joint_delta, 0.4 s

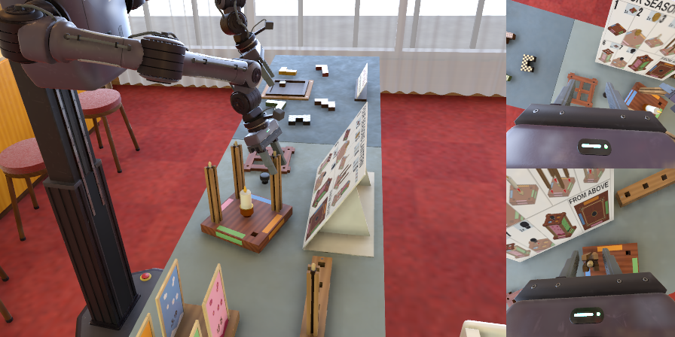R joints 80 -5 -113 64 -64 -26 -3, 558 37 990, 42 -12 -90, -28 -96 0, 44. L joints 87 78 -95 125 -67 -31 -34, 473 323 1134, 49 12 -87, 24 -97 0, 58. Torso joints 929. Base. Camera 828 -1044 1694, -25 80 -54, 96 27 -6

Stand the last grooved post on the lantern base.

R503501501504497498503501 L500500500501500500500500 B500500500
